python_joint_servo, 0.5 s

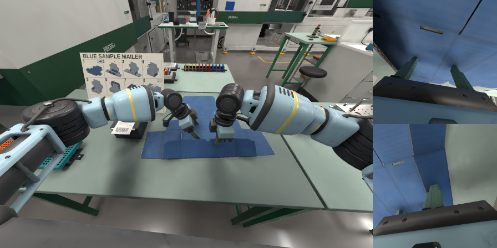R joints 109 26 -86 96 85 -92 -26, 499 -95 45, -3 -1 -100, -99 -10 3, 0. L joints 109 20 -94 76 101 -54 -32, 585 -10 18, 7 -52 -85, 99 12 0, 84. Torso joints 404. Base. Head 5 46. Camera 189 7 461, 70 6 -72, 9 -100 0
right.servo_j([1.908, 0.456, -1.499, 1.674, 1.480, -1.611, -0.462])
right.gripper.move(0.000)
left.servo_j([1.902, 0.345, -1.640, 1.326, 1.763, -0.941, -0.566])
left.gripper.move(0.084)
torso.move(0.404)
base.move(0.000, 0.000, 0.000)
head.move(0.086, 0.803)

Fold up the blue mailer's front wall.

right.servo_j([1.929, 0.582, -1.454, 1.985, 1.508, -1.664, -0.281])
left.servo_j([1.889, 0.332, -1.660, 1.317, 1.742, -0.933, -0.563])
torso.move(0.403)
